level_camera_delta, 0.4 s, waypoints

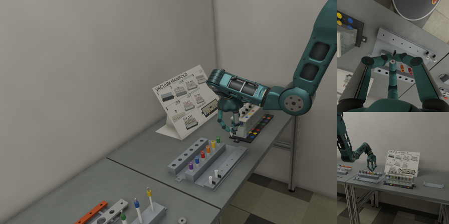R 182 533 928, 0 100 -1, -70 0 -71, 6, tips 0 -11 152, 9 5 152, -10 6 152. Base. Camera 674, -6 41 91, 99 15 0

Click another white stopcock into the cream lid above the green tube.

R582441632501500500494t500511494i485492490m517490490 B500500500
